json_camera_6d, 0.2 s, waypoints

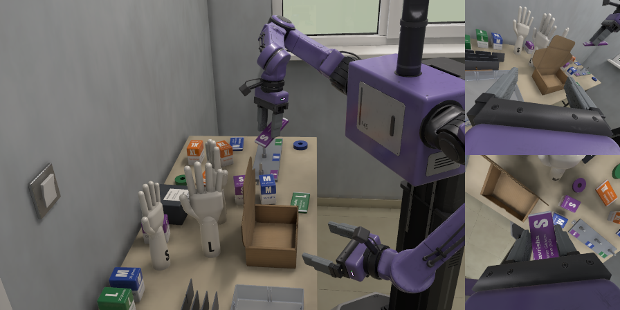R 107 -74 1401, -3 91 42, -61 -35 71, 49. L 199 197 1063, -68 -12 72, 64 -58 50, 94. Base. Camera 896, -6 -88 -47
{"right": {"position": [0.107, -0.074, 1.401], "rotation": [-0.792, 0.233, -0.564, -0.610, -0.349, 0.712], "gripper": 0.049}, "left": {"position": [0.199, 0.197, 1.063], "rotation": [-0.356, -0.805, -0.474, 0.640, -0.580, 0.504], "gripper": 0.094}, "base": [0.000, 0.000, 0.000]}

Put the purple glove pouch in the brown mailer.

{"right": {"position": [0.134, -0.022, 1.355], "rotation": [-0.667, 0.217, -0.712, -0.742, -0.267, 0.614], "gripper": 0.044}, "left": {"position": [0.199, 0.197, 1.063], "rotation": [-0.356, -0.805, -0.474, 0.640, -0.580, 0.503], "gripper": 0.094}, "base": [0.000, 0.000, 0.000]}
